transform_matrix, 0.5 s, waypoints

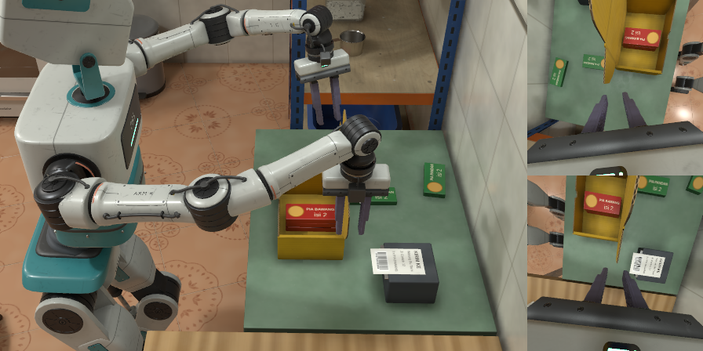R 620 -184 1036, 0 6 -100, 100 -1 0, 35. L 598 224 1026, 15 -16 -98, -96 -28 -10, 36. Base. Camera 466 -1223 2083, -2 76 -66, 100 1 -1
right matrix: 0.009 1.000 -0.001 0.620 0.998 -0.009 0.064 -0.184 0.064 -0.002 -0.998 1.036; gripper: 0.035
left matrix: 0.256 -0.955 0.149 0.598 -0.946 -0.279 -0.165 0.224 0.199 -0.099 -0.975 1.026; gripper: 0.036
base: 0.000 0.000 0.000

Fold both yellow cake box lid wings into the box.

right matrix: 0.012 1.000 0.000 0.620 0.998 -0.012 0.065 -0.184 0.065 -0.001 -0.998 1.036
left matrix: -0.002 -1.000 0.008 0.624 -0.992 0.001 -0.125 0.219 0.125 -0.008 -0.992 1.035
